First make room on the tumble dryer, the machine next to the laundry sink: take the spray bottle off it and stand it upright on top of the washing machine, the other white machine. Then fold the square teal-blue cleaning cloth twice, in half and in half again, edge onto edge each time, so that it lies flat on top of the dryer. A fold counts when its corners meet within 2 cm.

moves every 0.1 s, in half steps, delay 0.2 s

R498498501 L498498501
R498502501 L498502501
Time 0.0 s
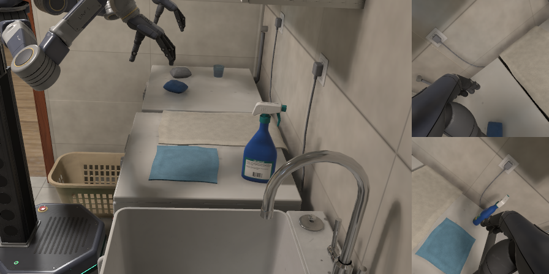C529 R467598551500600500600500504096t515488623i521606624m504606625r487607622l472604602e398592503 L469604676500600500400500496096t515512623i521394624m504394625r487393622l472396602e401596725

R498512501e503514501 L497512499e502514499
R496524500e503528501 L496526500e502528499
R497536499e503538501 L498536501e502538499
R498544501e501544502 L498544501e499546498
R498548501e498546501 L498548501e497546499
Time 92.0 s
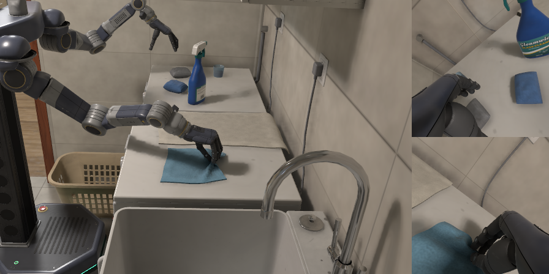C529 R518677545540592500592460500001t515534624i522550625m504550625r487547622l472549609e414666579 L458642733500600500400500496096t515512623i521394624m504394625r487393622l472396602e373641738

R452488498500500460500
R442488500500500472500
R433492504500500483500
R428496508e434532501
R426502506e435528498
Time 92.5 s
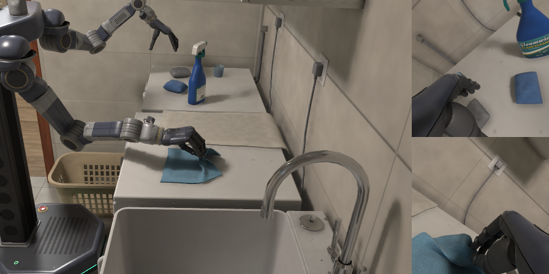C529 R506673545570572499572430500000t515534624i522550625m504550626r487547622l472549609e394683580 L459642733500600500400500496096t515512623i521394624m504394625r487393622l472396602e374641738

R432510506e434526490
R442516505e437522485
R452520503e444518482
R461520499
R474516499
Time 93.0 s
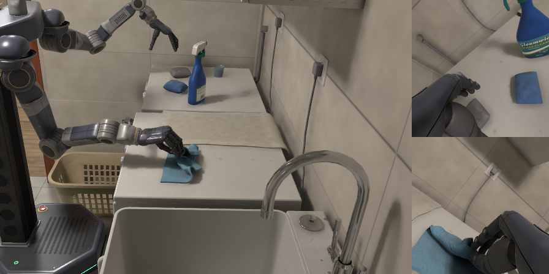C529 R488675547571570499570429500000t515534624i522550625m504550626r487547622l472549609e374692577 L459642733500600500400500496096t515512623i521394624m504394625r487393622l472396602e374641738

R483510500
hold
hold
hold
hold
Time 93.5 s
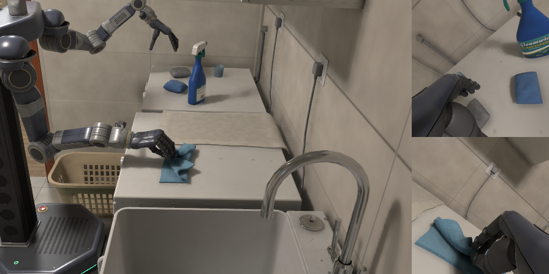C529 R483678547571571499571429500000t515534624i522550625m504550626r487547622l472549609e365694574 L459642733500600500400500496096t515512623i521394624m504394625r487393622l472396602e374641738

R497500499
R497502499
hold
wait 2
R512492498
R526484495
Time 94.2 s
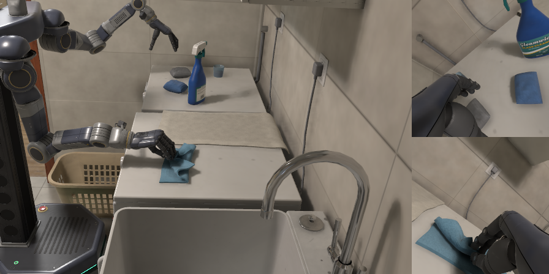C529 R483678547571571499571429500000t515534624i522550625m504550626r487547622l472549609e365694574 L459642733500600500400500496096t515512623i521394624m504394625r487393622l472396602e374641738

R547478493501500502500
R565474491502500506500
R576478491502500512500
R580484492501500519500
R580492492500500530500e613430516
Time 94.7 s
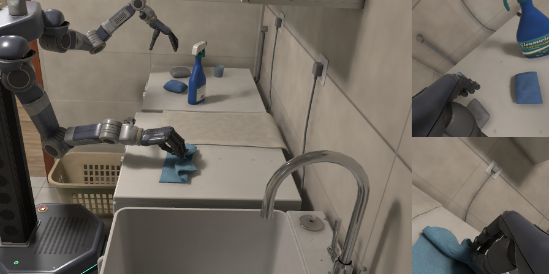C529 R491675546570571500571430500000t515534624i522550625m504550626r487547622l472549609e380690579 L459642733500600500400500496096t515512623i521394624m504394625r487393622l472396602e374641738

R577500495499500539500e611416506
R569508496500500545500
R558514495500500547500
R539512496501502538500
R523508498498502524500
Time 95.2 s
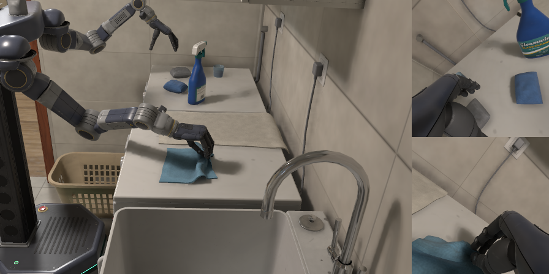C529 R515674545544590501590456500000t515534624i522549625m504549625r487547622l472549609e410670581 L459642733500600500400500496096t515512623i521394624m504394625r487393622l472396602e373641738

R510504498498500511500
hold
R497500499
hold
hold
